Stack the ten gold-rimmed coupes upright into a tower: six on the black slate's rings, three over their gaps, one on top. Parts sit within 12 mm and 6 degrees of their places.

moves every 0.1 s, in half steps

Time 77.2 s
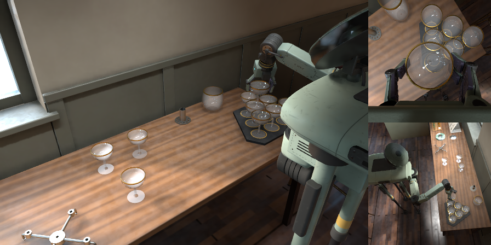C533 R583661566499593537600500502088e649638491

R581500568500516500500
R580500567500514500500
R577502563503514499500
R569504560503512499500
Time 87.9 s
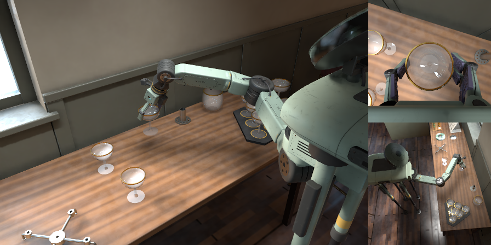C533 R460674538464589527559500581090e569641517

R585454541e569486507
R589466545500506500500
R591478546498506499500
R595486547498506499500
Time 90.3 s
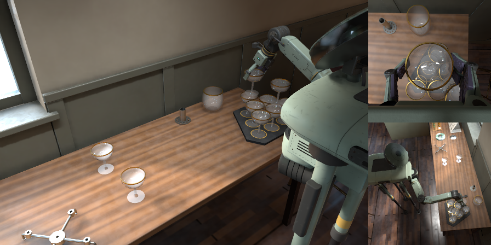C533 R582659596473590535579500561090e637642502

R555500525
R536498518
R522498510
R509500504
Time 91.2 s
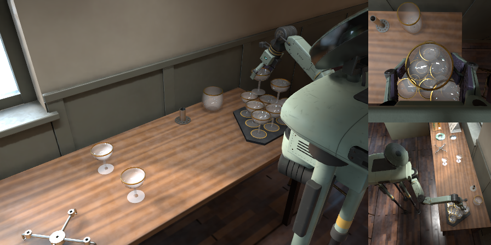C533 R589661600473590536580500560090e638643502

R500534500
R501540498
R501536498
R500528500
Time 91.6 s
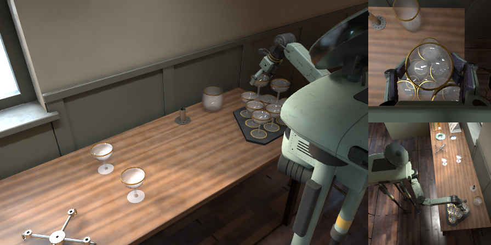C533 R589669600473589536580500560090e640647501

R500518500
R500508500
R500502500
hold
hold
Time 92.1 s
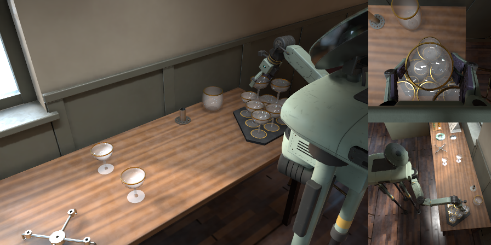C533 R589671600473590536580500560090e640649501

R500502500500500500513
hold
hold
hold
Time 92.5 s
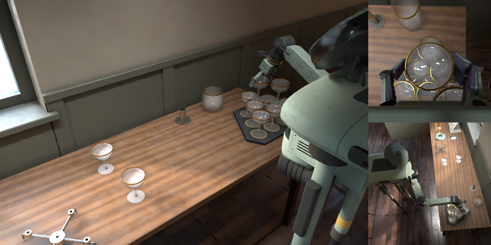C533 R589671600473589536580500560099e640649501

hold
hold
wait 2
R500484500
R500466500
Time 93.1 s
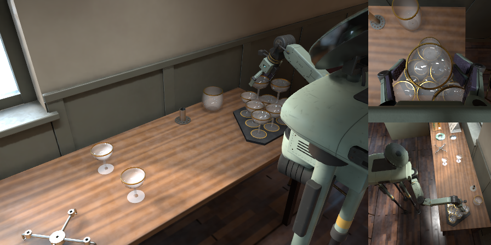C533 R589669600473589536580500560103e640648501

R497442497
R493430492500500500511e484466506
R482430485
R470444473
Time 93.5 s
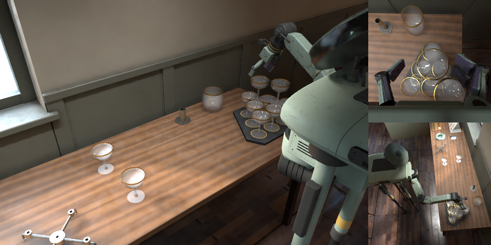C533 R586655597473589536580500560111e637641502

R452466456
R435482440
R424494430
R423500428497498501500
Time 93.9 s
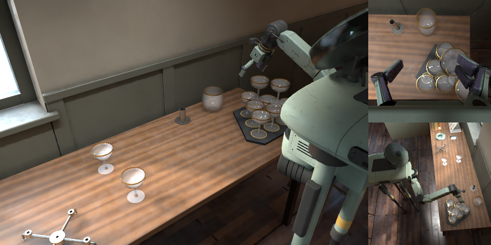C533 R572651584473589536580499560114e639639500

R421504427497494501500
R421508427498494499500
R419514426498494499500
R419518426497492501500e489508510
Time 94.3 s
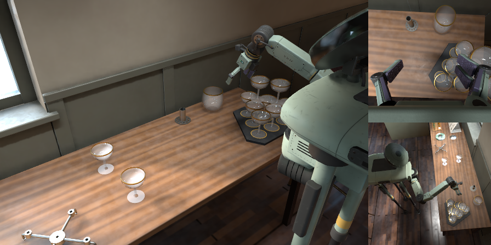C533 R555653568473590535577499563114e639638500

R419520426497492501500e482510516
R419520426497490501500
R420518429498490499500
R421518427498488499500
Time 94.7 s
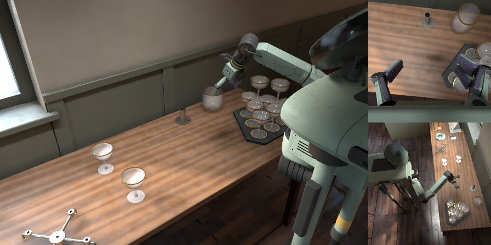C533 R538657552471590532573499568114e634639503

R419518426499488502500
R423518428499488502500
R423518428498486499500
R421518427498484499500
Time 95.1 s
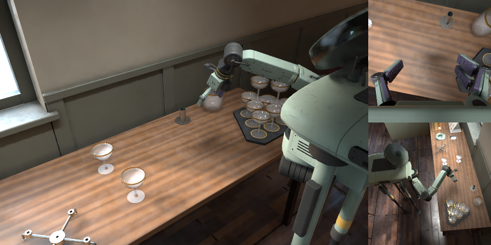C533 R521661536468590529566499575114e626637508

R422518425500484500500
R424518426500484500500
R424518426497484501500
R426518427497484501500e434498520
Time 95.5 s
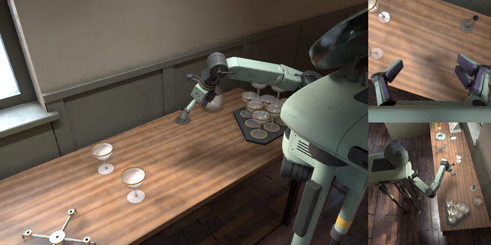C533 R504665520465590524557500582114e614635512

R424520426500484500500e427498520
R425520424500484500500e425496516
R424518422500484500500
R423518423500484500500
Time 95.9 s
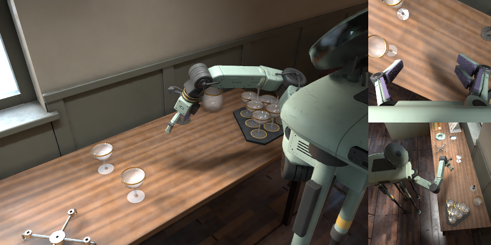C533 R487669503463591520547499588114e597633516

R426518427499486502500
R426518425497486501500
R425518422500484500500
R426520425500486500500
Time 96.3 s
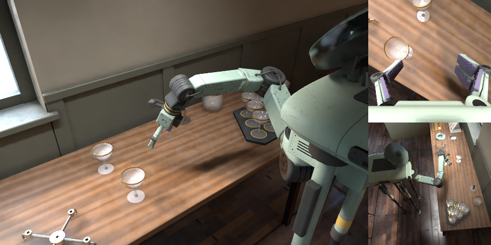C533 R471674486461591516537499593114e577631516

R428526426499488502500
R426532425499488502500
R434540433500490500500
R441544441500492500500e425522481
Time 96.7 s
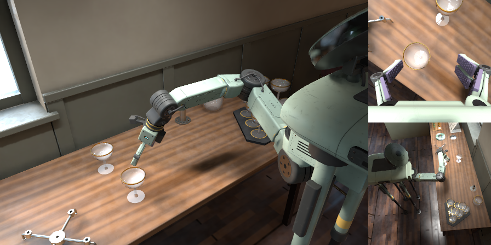C533 R456681471461591513529499596114e558632512

R452542452499494502500
R465534466499496502500
R477524479
R487516485500498500500
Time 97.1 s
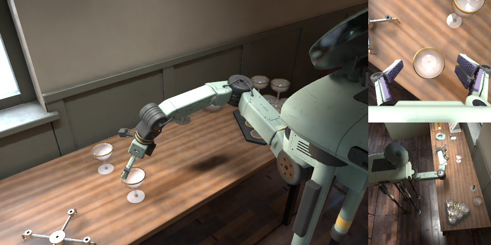C533 R449688464460591511527500596114e548636509

R493506492
hold
R500500500
hold
R502502501
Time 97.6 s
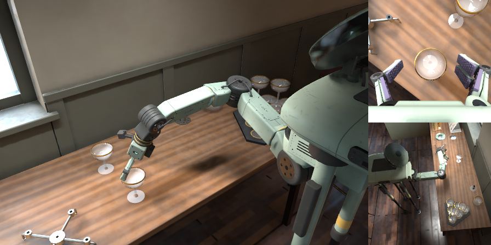C533 R448688464460591511526500597114e547636508

R501512503
R501524503
R503538503
R503546503
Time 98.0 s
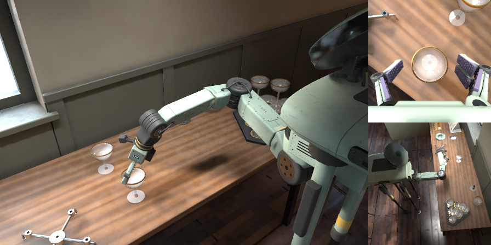C533 R449695464460591511526500597114e547639509

R502544501
R500538500500500500490
R500528500
R500518500
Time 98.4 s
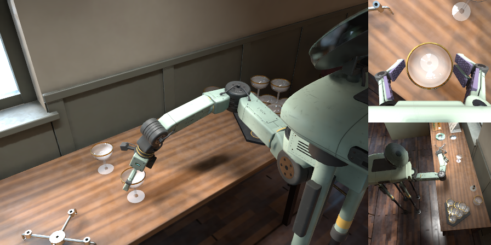C533 R449702464460591511526500597104e547643510

R500508500
hold
hold
R500500500500500500480
hold
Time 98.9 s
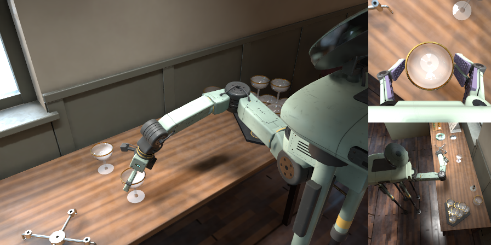C533 R449703464460591511526500597103e547643510

hold
hold
hold
hold
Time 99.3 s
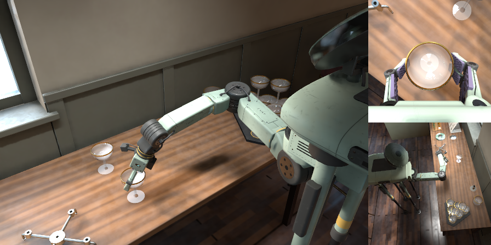C533 R449703464460591511526500597090e547643510

hold
R500500500500500500490
hold
hold
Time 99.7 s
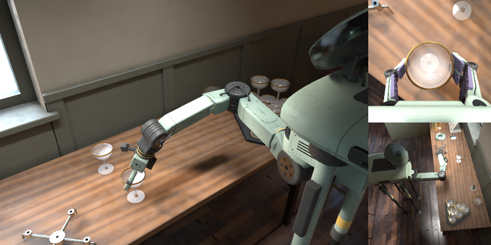C533 R449703464460591511526500597090e547643510

hold
hold
R500484500
R502464501
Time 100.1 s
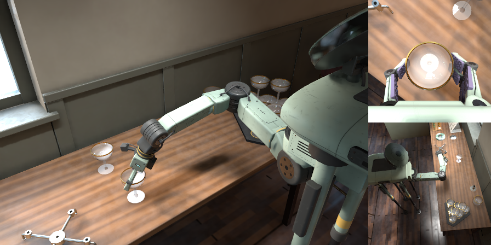C533 R449702464460591511526500597089e547643510

R505440504
R512422512500504500500
R526414529500510500500
R541418545500514500500
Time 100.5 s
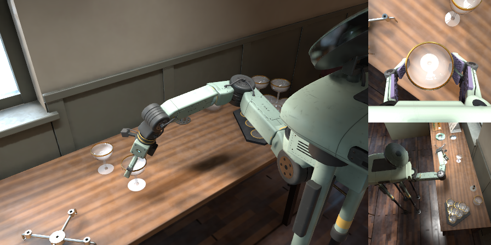C533 R452686467460591513529500596089e551635510

R553424557500518500500
R560436562500522500500
R565448569500524500500
R570458573500526500500
